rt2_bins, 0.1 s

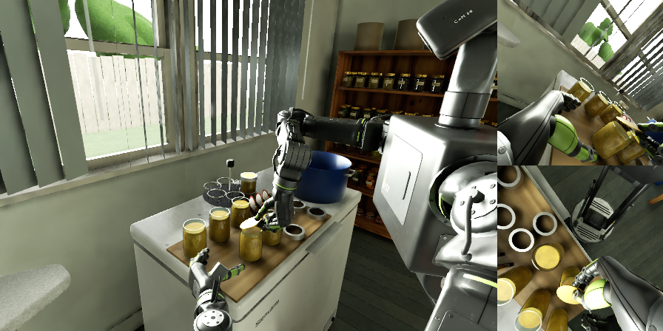R 391 -74 138, 74 -18 -65, -64 11 -76, 1, tips 15 39 124, 24 54 125, 6 55 125, -10 43 56, -22 42 51. L 469 33 70, -26 -94 -20, -96 26 -1, 91, tips 15 6 124, 21 -100 126, 4 -100 126, -12 -100 122, -27 -98 106. Base. Camera 309 562 527, 18 -92 -34, -98 -20 4

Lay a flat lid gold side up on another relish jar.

0 128 128 128 128 128 128 229 128 126 128 128 130 128 128 130 128 128 127 130 128 127 130 128 128 128 128 128 128 13 128 128 128 128 128 128 128 128 128 128 128 128 128 128 128 128 128 128
